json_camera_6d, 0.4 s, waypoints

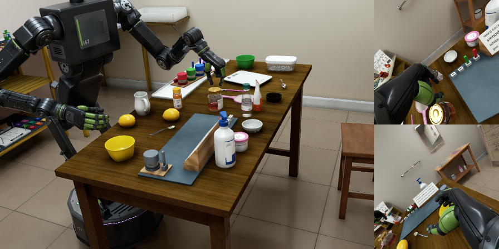R -324 -40 1484, 90 -2 43, 41 39 -83, 66, tips 15 6 124, 21 87 125, 4 87 125, -12 87 122, -27 88 110. L 126 -183 1679, 8 89 46, -88 -15 45, 14, tips 15 -26 124, 15 -67 126, 7 -44 74, -10 -40 66, -22 -39 60. Base. Camera 1514, -9 -89 -45
{"right": {"position": [-0.324, -0.040, 1.484], "rotation": [0.154, -0.923, -0.354, 0.406, 0.385, -0.829], "gripper": 0.066, "thumb": [0.015, 0.006, 0.124], "index": [0.021, 0.087, 0.125], "middle": [0.004, 0.087, 0.125], "ring": [-0.012, 0.087, 0.122], "little": [-0.027, 0.088, 0.110]}, "left": {"position": [0.126, -0.183, 1.679], "rotation": [-0.462, 0.441, -0.769, -0.883, -0.146, 0.447], "gripper": 0.014, "thumb": [0.015, -0.026, 0.124], "index": [0.015, -0.067, 0.126], "middle": [0.007, -0.044, 0.074], "ring": [-0.010, -0.040, 0.066], "little": [-0.022, -0.039, 0.060]}, "base": [0.000, 0.000, 0.000]}

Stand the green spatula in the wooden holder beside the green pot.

{"right": {"position": [-0.324, -0.040, 1.484], "rotation": [0.153, -0.922, -0.354, 0.406, 0.386, -0.828], "gripper": 0.066, "thumb": [0.015, 0.007, 0.124], "index": [0.021, 0.087, 0.125], "middle": [0.004, 0.088, 0.125], "ring": [-0.012, 0.088, 0.122], "little": [-0.027, 0.089, 0.110]}, "left": {"position": [0.141, -0.087, 1.556], "rotation": [-0.420, 0.442, -0.792, -0.904, -0.126, 0.409], "gripper": 0.014, "thumb": [0.015, -0.026, 0.124], "index": [0.015, -0.067, 0.126], "middle": [0.007, -0.044, 0.075], "ring": [-0.010, -0.040, 0.066], "little": [-0.021, -0.039, 0.060]}, "base": [0.000, 0.000, 0.001]}
